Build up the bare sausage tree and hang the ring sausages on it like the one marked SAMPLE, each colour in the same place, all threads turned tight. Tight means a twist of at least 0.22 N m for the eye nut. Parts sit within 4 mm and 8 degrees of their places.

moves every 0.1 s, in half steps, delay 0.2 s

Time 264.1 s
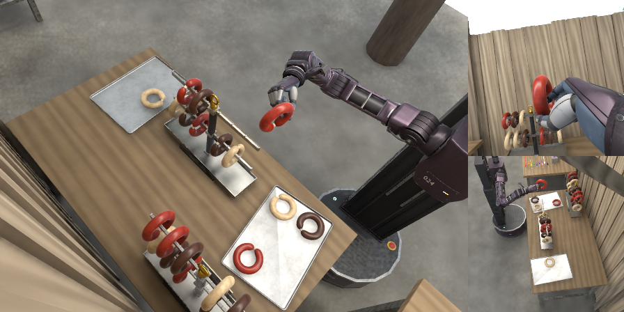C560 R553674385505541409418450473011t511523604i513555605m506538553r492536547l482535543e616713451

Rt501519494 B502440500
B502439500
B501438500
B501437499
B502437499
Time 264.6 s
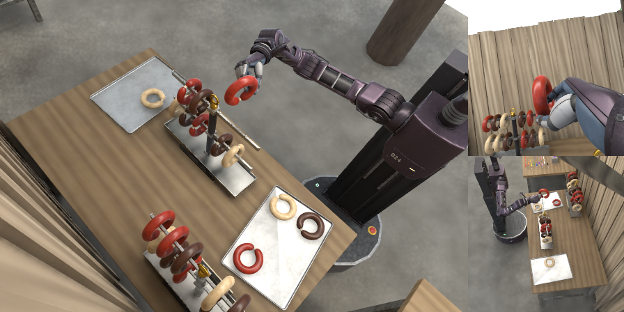C560 R532674403504541409418450473010t510523604i513555605m506538553r492536547l482535543e594713471

B502438499
B502440500
B502442500
B502444500
B502447500
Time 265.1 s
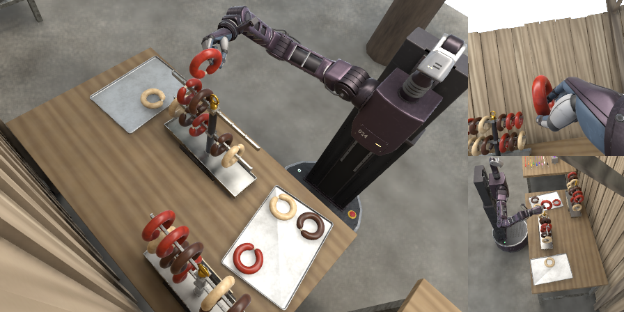C560 R507674425504541409418450474010t510523604i513555605m506538553r492536547l482535543e570713493

B501450500
B501454499
B501458499
B501463500
B501468500
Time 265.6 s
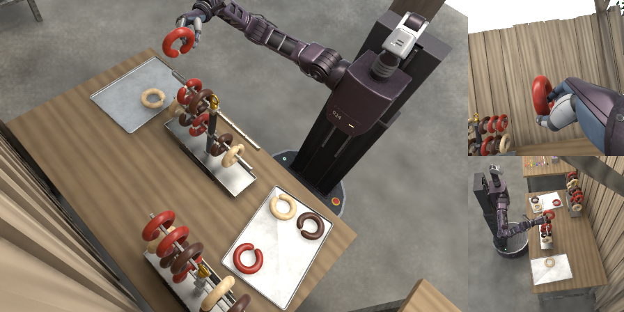C560 R486674445504541409418450474010t510523604i513555605m506538553r492536547l482535543e549713512

B501474500
B501480500
B500486500
B500491500
hold
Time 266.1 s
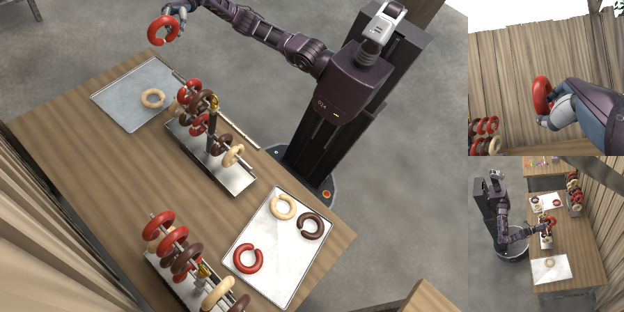C560 R475674455504541409418450474010t510523604i513555605m506538553r492536547l482535543e537713522

hold
hold
R498502499501498498500
R490510502500496496500
R470534502499488488500
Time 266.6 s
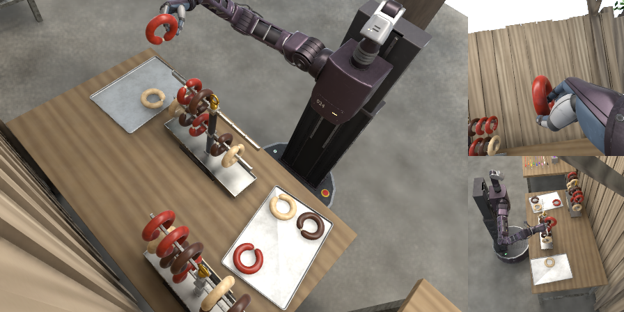C560 R474674455504541409418450474010t510523604i513555605m506538553r492536547l482535543e536713524

R453562505498484481500
R448592518498482479500
R463614533498484479500
R489624548497486480500e513538502
R517624554497488480500t503519494i503485495
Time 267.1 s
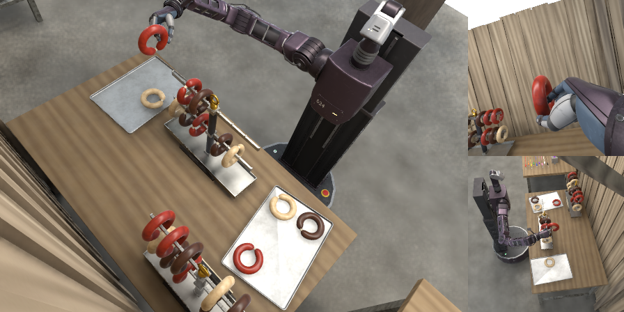C560 R466688458519539410415460465010t510523604i513555605m506538553r492536547l482535543e534711522

R539614551495490479500
R549596541492492480500
R542562524495494484500
R527534509497494489500
R513510500
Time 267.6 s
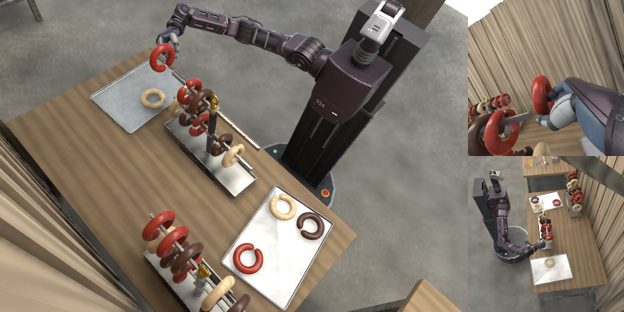C560 R471714469533529410413472459010t511524604i514556605m506538553r492536547l482535543e540725523

hold
hold
hold
hold
R501498498
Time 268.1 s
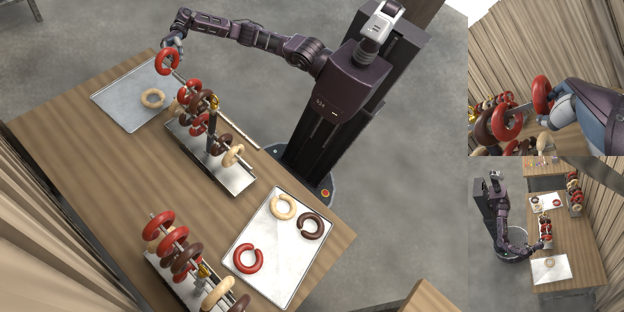C560 R474717470535528411413475458010t511524604i514556605m506538553r492536547l482535543e542728524

hold
R501496498
hold
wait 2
R501498498505500498500t503518494
R502498496514498498500
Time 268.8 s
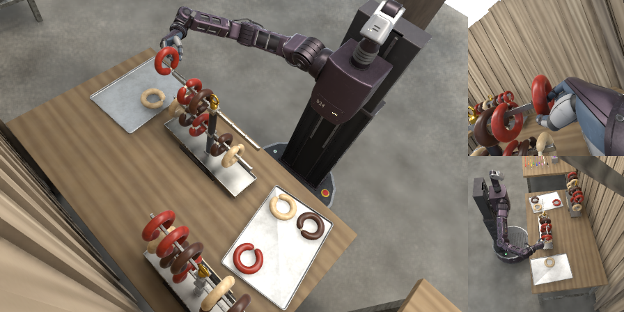C560 R473717470535528411413475458010t511524604i514556605m506538553r492536547l482535543e542728524

R500496496526496498500
R501496494533494497500
R507496486534494495500
R519498476527494496500
R535496462517496498500e510492512
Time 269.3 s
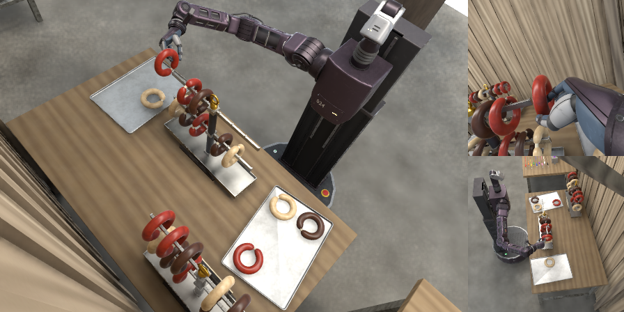C560 R473717470539541418414485452010t512524604i514556605m506538553r492536547l482535543e540722525

R548496450e520508515
R554500447
R547506452
R531516466500500500500
R514522478
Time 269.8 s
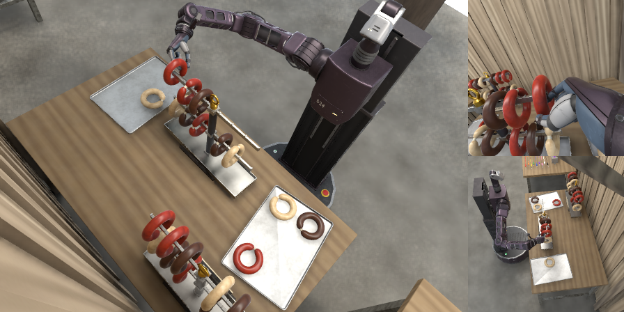C560 R483717460541549423415491449010t512524604i514556605m506538553r492536547l482535543e542721527

R504522488
R499516493t502514496i501488497
R499510497t500505499i500496499
Rt500499500i500501500
Rt500497500i501503500
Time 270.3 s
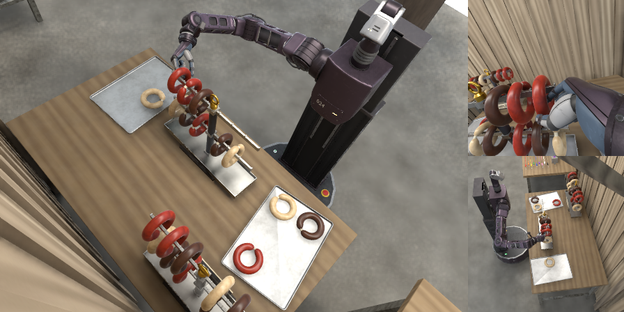C560 R485721456541549423415492449010t512524604i514556605m506538553r492536547l482535543e544724528

Rt500495500i501504500
Rt501493500i500505500m500499504r500500501l500500501
Rm500499506r500498505l500498505
Ri499501500m500499506r500499504l500499503
Rt500499500i499500500m500500505
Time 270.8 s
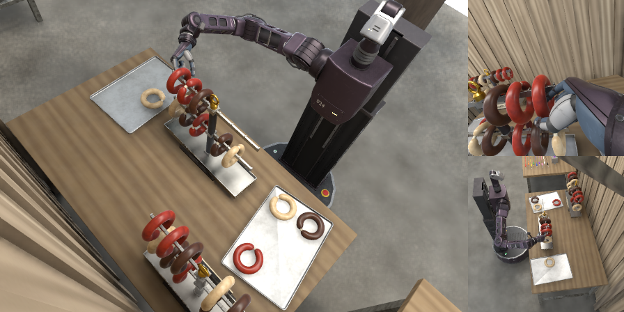C560 R485722456541549423415492449019t512518604i514562605m506537555r492535548l482535544e544724528

Rm500500504r500500502l501499502
hold
Rl501499502
Rr500500502l500500502
hold
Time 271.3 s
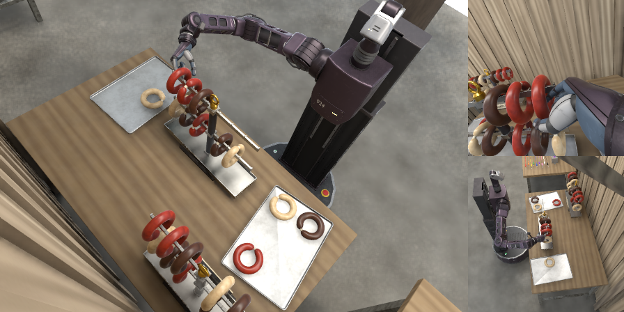C560 R485722456541549423415492449021t512515604i513563605m506536562r492534553l482532548e544724528

Rr500500502
R500500500
R492500507
R482500518
R476508528
R477522540
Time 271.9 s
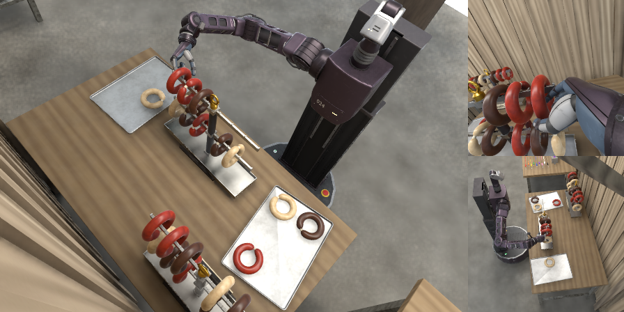C560 R484722457541549423415492449021t512516604i513563605m506536562r492534555l482532550e544724528

R482538549502500501500
R487550556503500504500
R490550551510498512500t500498500i500502500e505504503
R490544542519494523500e504490506
R485532528531492536500e498476508
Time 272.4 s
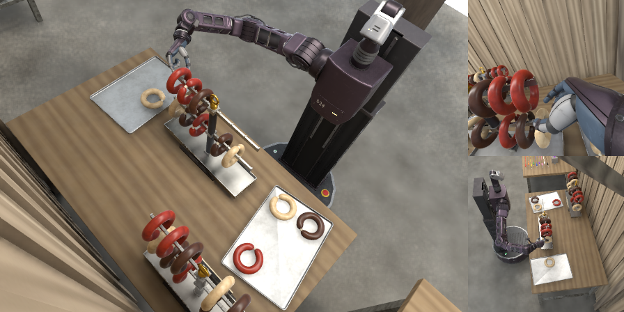C560 R479728467541550423415491449021t512516604i513563605m506536562r492534555l482532550e544725527

R482524518536490543500e495472506
R475520510539488547500e490472502
R469520504540486550500e486474497
R462522503541486551500
R458524503540484550500
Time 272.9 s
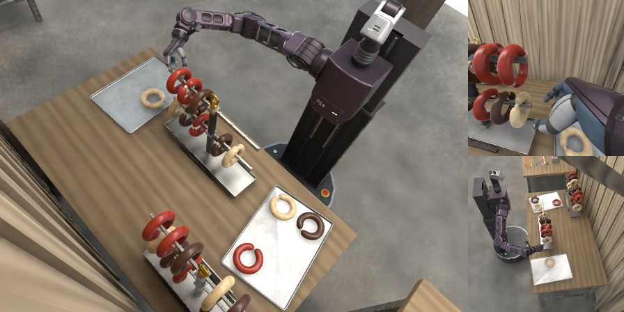C560 R474737475528575440422481440024t512514604i513565605m506536562r492534555l482532550e544721528

R457530505540482550500
R457538509538482549500
R458548517535480550500
R459556522534478551500
R464562526534476551500
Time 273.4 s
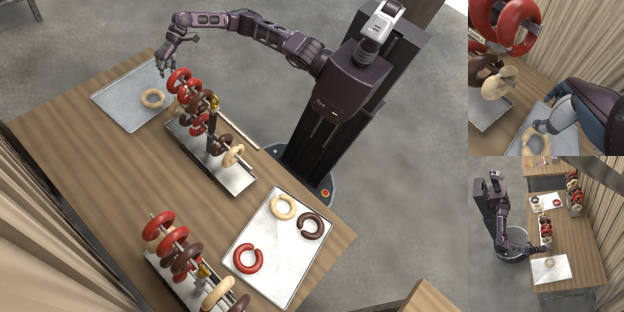C560 R465744477502595468439475425024t512514604i513565605m506536562r492534555l482532550e540717526

R469566529533476550500
R475568532530474551500
R477570531527474552500
R484564528525474551500
R490556520522476545500
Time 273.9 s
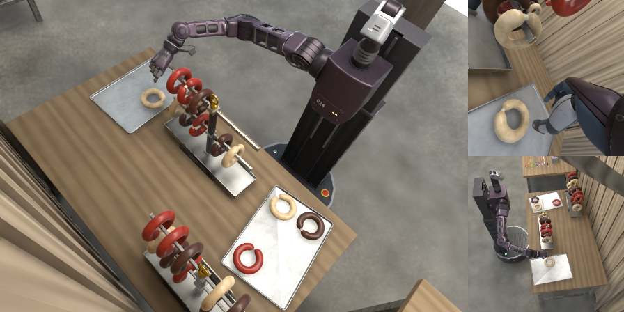C560 R454760485462592492468479408024t512514604i513565605m506536562r492534555l482532550e540722525

R495542513516482535500
R497526505507488522500
R499512502503494511500
hold
hold
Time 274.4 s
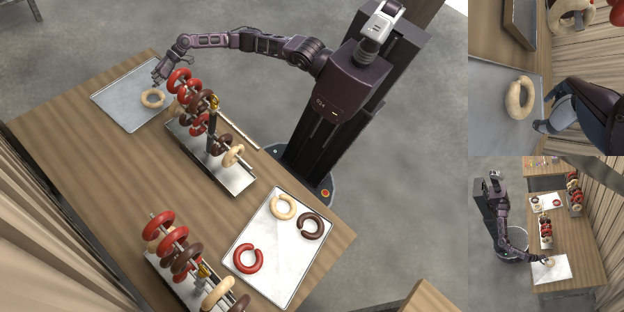C560 R450771490435576496490486401024t512514604i513565605m506536562r492534555l482532550e544734522

R503498499
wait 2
R501506498500502500500
R501516498
R503536499
R504552497
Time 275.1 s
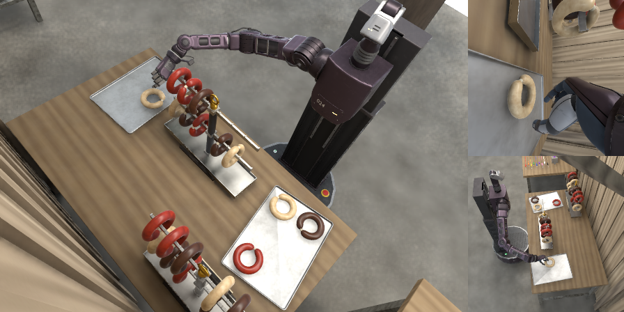C560 R450772490434575496491487401024t512514604i513565605m506536562r492534555l482532550e544735521

R504558497
R502552496
R501538498
R501524498
R503510499500502500500
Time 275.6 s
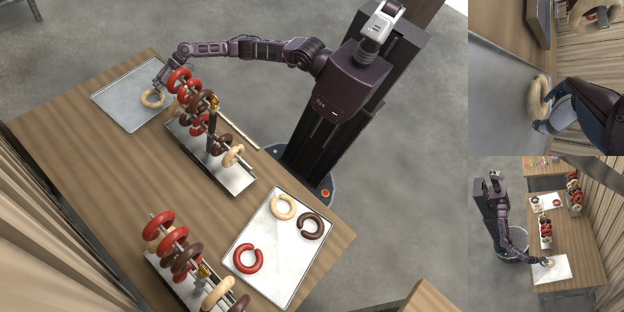C560 R450783490434575496490487401024t512514604i513565605m506536562r492534555l482532550e544741517

hold
hold
Rt501505500i500496500
hold
Rt500505500i500496500
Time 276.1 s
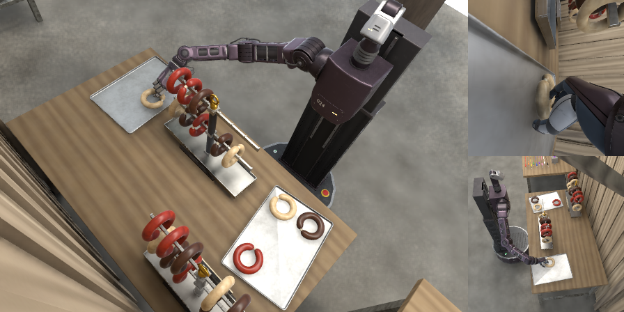C560 R450786490434575497489487401024t512514604i513565605m506536562r492534555l482533550e544742515

Rt500504500i500496500
Rt500503500i500496500
Rt500503500i500496500
Rt500503500i500498500
Rt500501500
Rt501507498i501492498m500500499r500500499
Rt501514496i502485496m500500497r500500497l501500498
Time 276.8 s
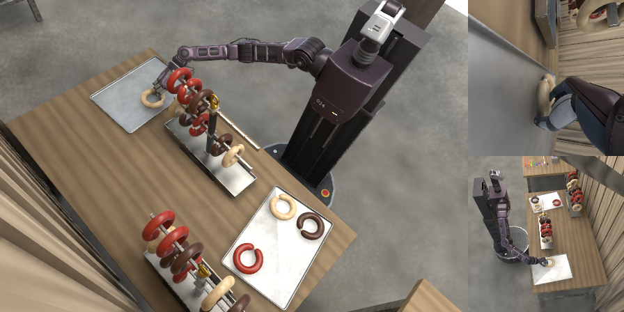C560 R450786490434575497489487401014t513521604i513558605m506536562r492534555l482532550e544742515

Rt502518495i503481494
Rt501517495m500500497
Rt501518495i502482494m500500497r500500498l501500498
Rr500500498
Rt502519494m500500497r500500498l500500498
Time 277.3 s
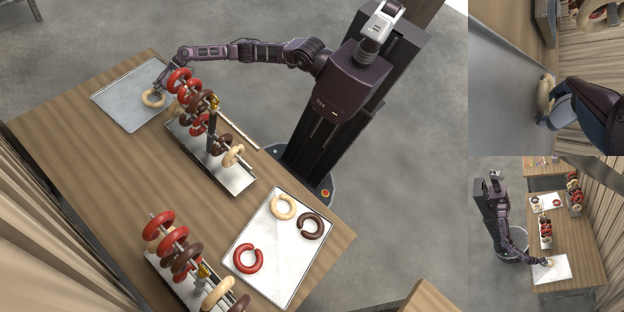C560 R450786490434575497489487401011t513522604i514555605m506537559r492534553l483532548e544742515

Rr500500498l500500498
R501496498t502516496i502486496m500500497r500500498
R501492498t501510498i501492498r500500498l500501498e495490506
R501476498t502508498i501494498e497482514
R503452499m500501499r499501498e499474524
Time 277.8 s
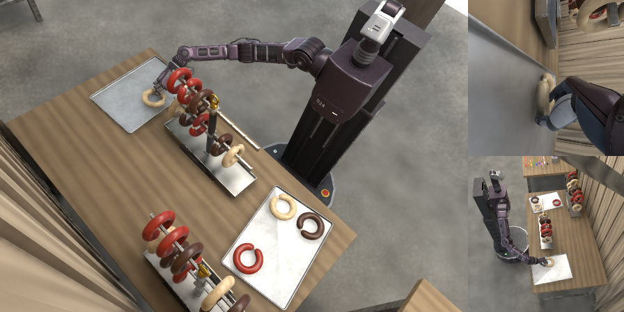C560 R450786490434575497489487401010t512523604i513555605m506537555r492534550l483533545e544742515

R503424504507496504500t502508498i501493498l500501499
R503396508518490509500
R511382519528486519500t502509498i501491498r500501499
R523378534537486528500t502512497i501489497l500501500
R546388551541490534500t503513496i502487496r500501500
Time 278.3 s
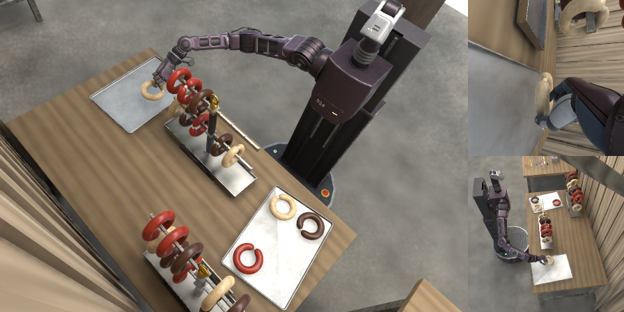C560 R450771491432573500494494400012t512523604i513556605m506537553r491535547l482534543e544735522

R570400561541494539500t503515496i502485496r500501500
R594418566538502540500t503517495i503483495e615528548
R607432567536508543500t503518494e629556528
R605448558535514545500i502483494e629562512
R585466544535516545500e612558497
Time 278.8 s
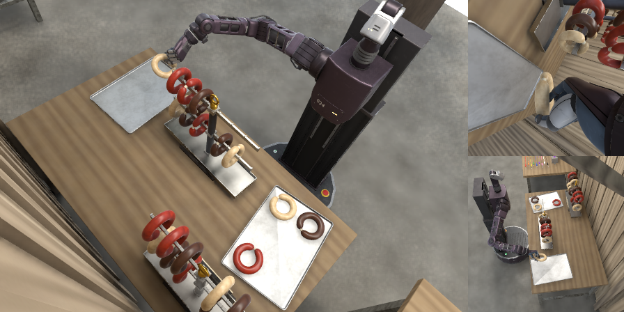C560 R464746504414548516496525403011t512523604i514555605m506538553r492536547l482535543e560730535

R558480527529516535500
R531492514518510523500
R512496504508506511500
hold
hold
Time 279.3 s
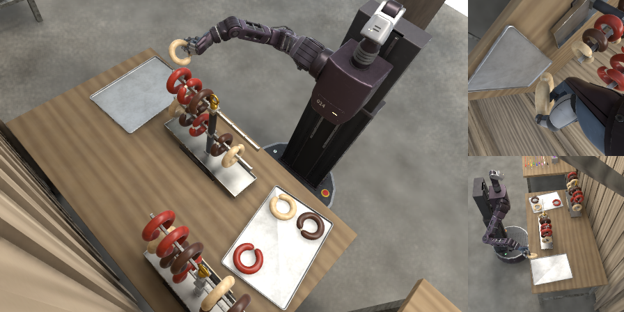C560 R479739513407517532477542412010t512524604i513555605m506538553r492536547l482535543e584741535

hold
hold
hold
R499502497
hold
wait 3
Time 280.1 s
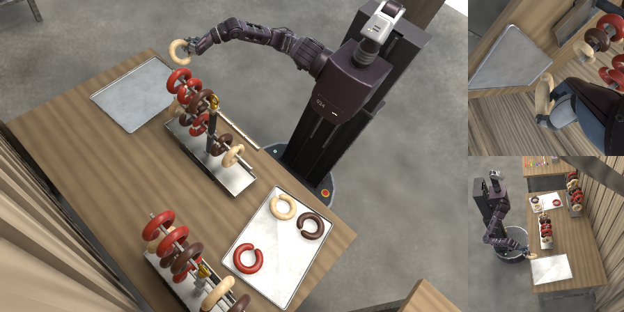C560 R479739513407516533476542412010t512524604i513555605m506538553r492536547l482535543e584742535

B500504500
B500511500
R503496495 B499520500
B499528500
B499536500
B498543500
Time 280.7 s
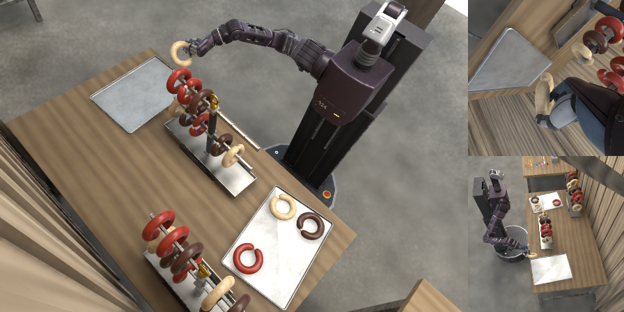C560 R481739512407516533476542412010t512524604i513555605m506538553r492536547l482535543e587742532

B498550500
B498555500
B498561500
B497566500
B497569500
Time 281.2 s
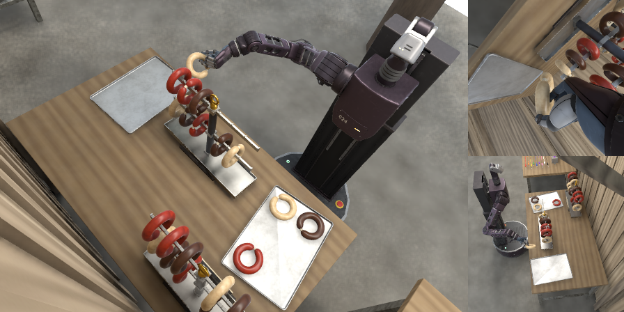C560 R500739495407516533476542412010t512524604i513555605m506538553r492536547l482535543e605742517

B498571500
B498573500
B497573499
Rt504517494 B497574499
B498572500
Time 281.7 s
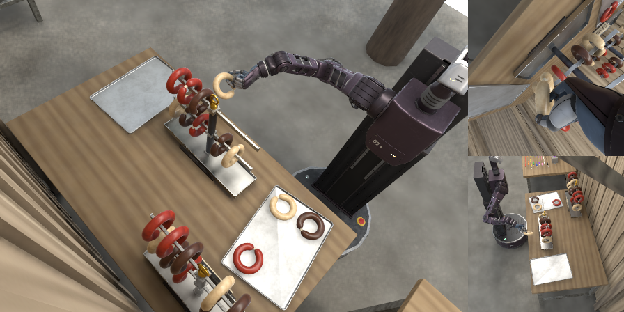C560 R527739471407516533476542412010t512524604i513555605m506538553r492536547l482535543e632742493

B498571500
B497566500
B497562500
B498558500
B498552500
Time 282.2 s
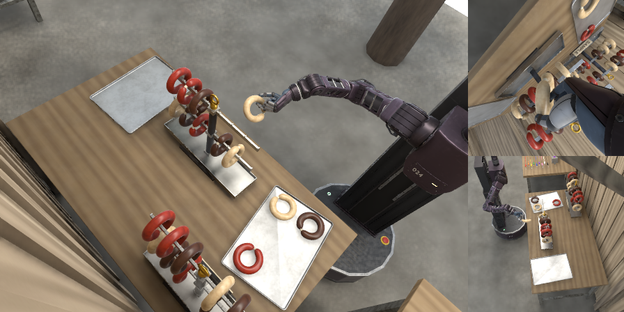C560 R555739446407516533476542413010t513524604i513555605m506538553r492536547l482535543e660742468

B498546500
B499539500
B499532500
B499524500
B499516500
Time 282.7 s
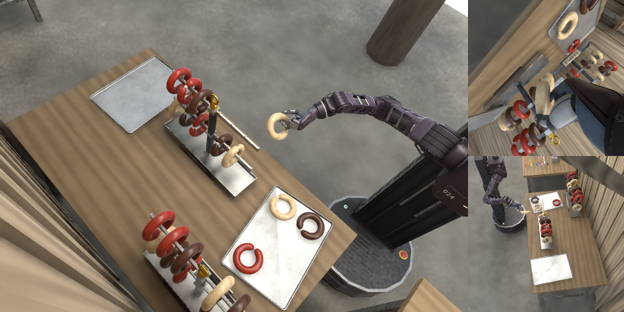C560 R575739429407516533476542413010t513524604i513555605m506538553r492536547l482535543e680742451

hold
hold
hold
hold
hold
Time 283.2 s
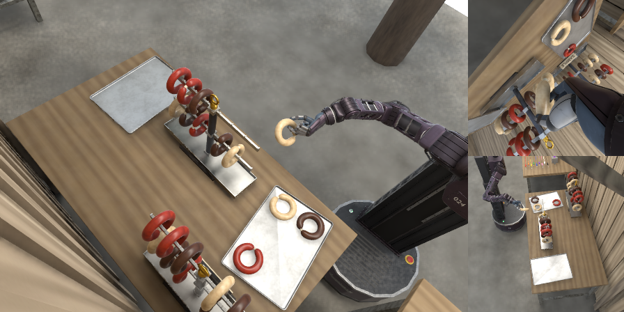C560 R580739425407516533476542413010t513524604i513555605m506538553r492536547l482535543e685742446

hold
hold
hold
R500498496501500503500
R499498488504498506500
R493500470512494515500
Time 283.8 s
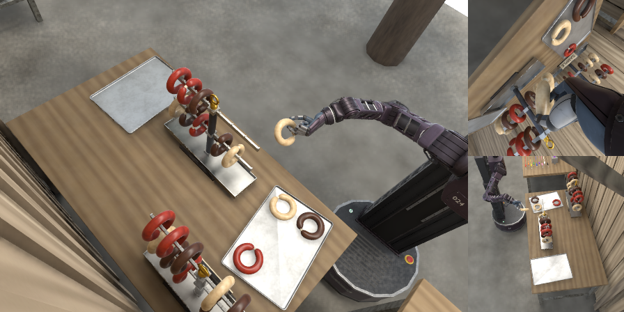C560 R580739425407516533476542413010t513524604i513555605m506538553r492536547l482535543e685742446

R486504443519492523500
R477506414524490532500
R469506390525490535500e463570436
R462512377525492535500t502517495e454578415
R458518375525494535500e452578401
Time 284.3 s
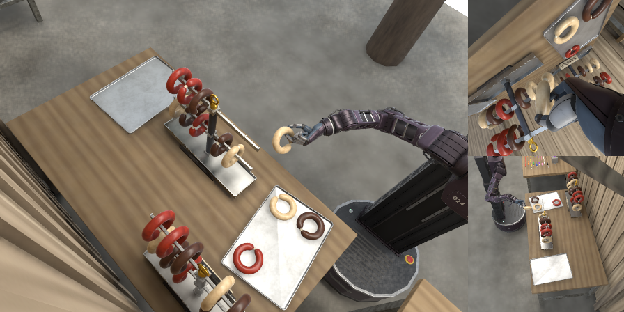C560 R577739413404496529473549417010t514524604i513555605m506538553r492536547l482535543e684748442

R452526383526498538500
R448532395526500538500
R446532416527502539500
R452528444525502535500
R467520472518502525500
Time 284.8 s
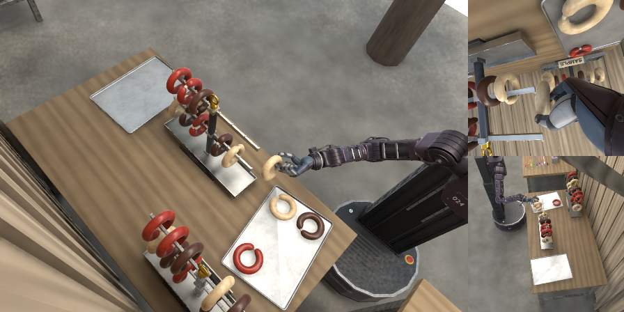C560 R566743386410462523459555427010t513523604i513555605m506538553r492536547l482535543e673766418

R482512491511502514500
hold
R499500502
hold
hold
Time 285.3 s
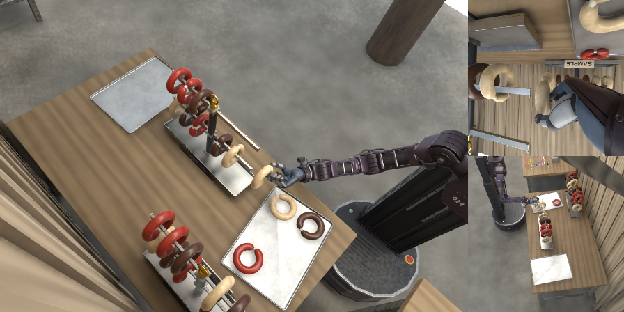C560 R560746380418446519449555434010t513523604i513555605m506538553r492536547l482535543e670770406

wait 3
R502496501
hold
hold
R503498499
hold
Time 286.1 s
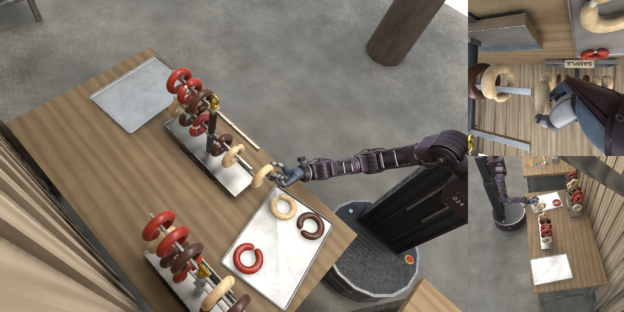C560 R560746381418446519449555434010t513523604i513555605m506538553r492536547l482535543e670770407

hold
R499500502496500503500t502518494
R493500505493500505500
R480500517493500505500
R469498529493502505500
R457498543
R453500548
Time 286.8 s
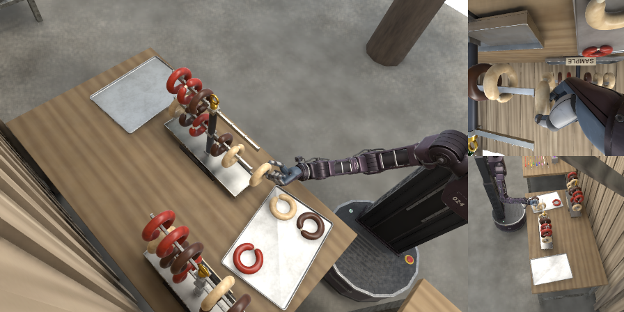C560 R557746383419445521448551432010t513523604i513555605m506538553r492536547l482535543e669770406

R456504542
R466510532
R479518514
R490522502
R497522496
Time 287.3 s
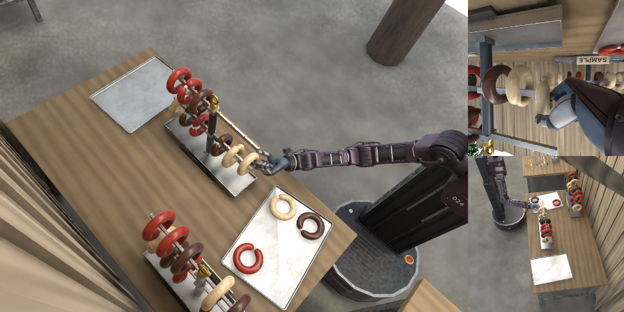C560 R548748393420445522447550432010t513523604i513555605m506538553r492536547l482535543e661765411

R499516497t501514496i502488496
R501508498t501505499i501496499
Rt500499500i500501500
Rt500497500i500503500
Rt500495500i500504500
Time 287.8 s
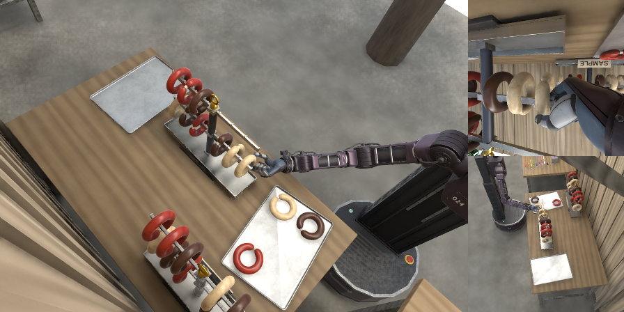C560 R547752393420445522447550432011t513523604i513556605m506538553r492536547l482535543e660765409

Rt500493500i500506500m500499504r500500501l500498502
Rt500495500i500505500m500500505r500498505l500499502
Rm500500505r500499504l500498505
Rm499500505
Rm499499504r500498503l500500503
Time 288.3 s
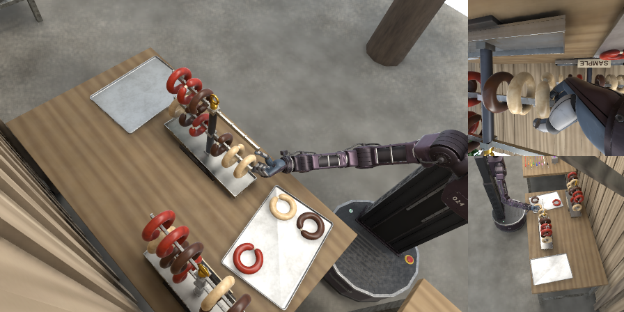C560 R547752393420445522447550432022t512516604i513563605m506537557r492535550l482534545e660765409

Rr500498503l501500501
Rm500500502l501500501
Rl501500501
Rr500501501l500500501
Rl500500501
Rr500501501
R505498496
R512498490
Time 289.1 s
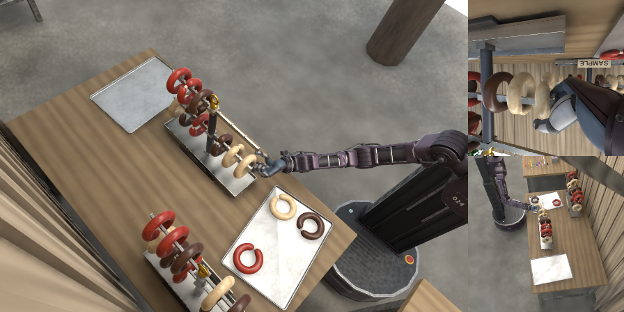C560 R547752393420445522447550432022t512515604i513563605m505536562r492534555l482533550e660765409

R522498480
R539494477
R555484481
R567476492
R572470501
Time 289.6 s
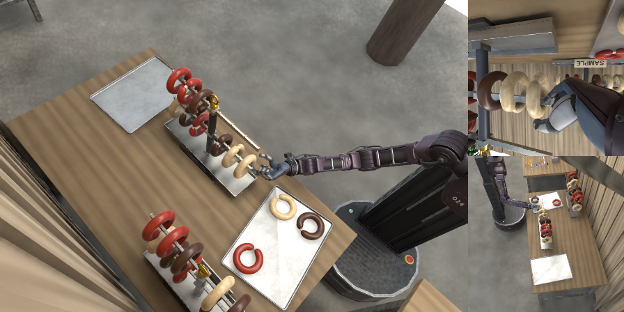C560 R552751389420445522447550432022t512515604i513563605m505537562r492534555l482533550e663767408

R561472504
R539482502
R518490500
R507496499
hold
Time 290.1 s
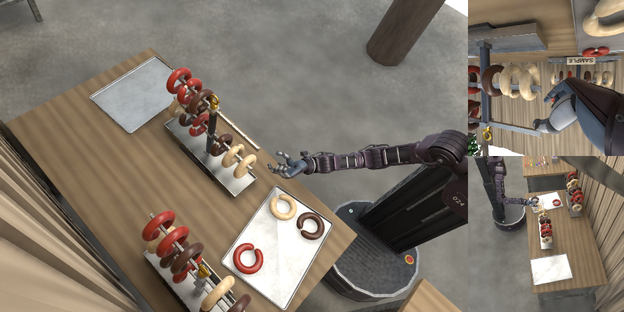C560 R565746390420445522447550432022t512515604i513563605m505537562r492534555l482533550e675769412

hold
hold
R501500498499496497500t500499500i500501500
R501498498496492494500
R504492497489484483500e492470554
R506486496481474472500
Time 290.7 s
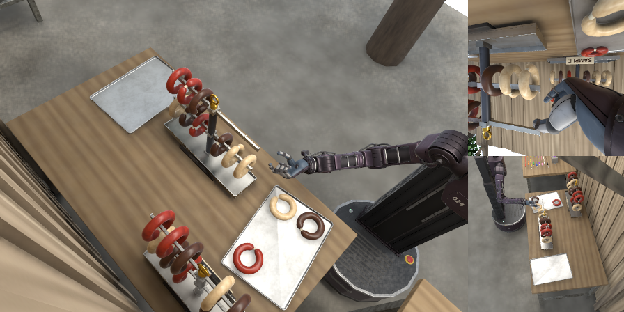C560 R565746390419446521448550431023t512515604i513564605m505537562r492534555l482533550e676769412

R512478495475468460500
R514472491475468453500
R517466484474472446500
R518464478476476442500
R523462473477482441500
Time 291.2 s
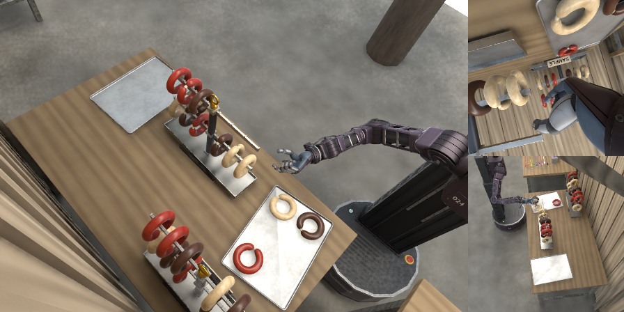C560 R566743389406469511474548416023t512514604i513564605m505537563r492534555l482533550e672754433

R524464470479490440500e456414533
R526470466479500440500e455448508
R528478463479510440500e454466494
R530490464478520442500
R529502465476526445500
